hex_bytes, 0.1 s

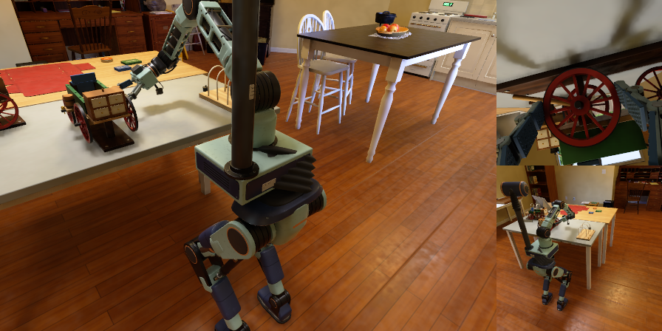R -509 432 1113, -68 47 -57, 65 1 -76, 101. Base. Camera 1320, 2 54 84, 100 -3 0

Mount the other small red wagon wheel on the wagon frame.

8008008008008008002B2800800800
